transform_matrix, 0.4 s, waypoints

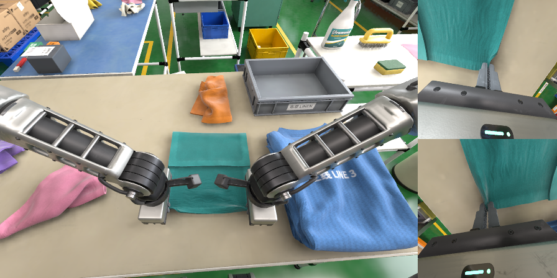R 267 -120 15, 5 0 -100, 100 -6 5, 6. L 281 101 15, 5 0 -100, -100 7 -5, 3. Base. Head -3 53. Camera 114 -4 518, 61 -3 -79, -5 -100 0
right matrix: 0.061 0.997 0.052 0.267 0.998 -0.061 0.001 -0.120 0.004 0.052 -0.999 0.015; gripper: 0.006
left matrix: -0.071 -0.996 0.051 0.281 -0.998 0.070 -0.005 0.101 0.001 -0.051 -0.999 0.015; gripper: 0.003
base: 0.000 0.000 0.000
head: -0.051 0.918

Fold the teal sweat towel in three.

right matrix: 0.061 0.997 0.048 0.272 0.998 -0.061 -0.002 -0.122 0.001 0.048 -0.999 0.031; gripper: 0.007
left matrix: -0.070 -0.996 0.047 0.285 -0.998 0.070 -0.001 0.102 -0.002 -0.047 -0.999 0.030; gripper: 0.001
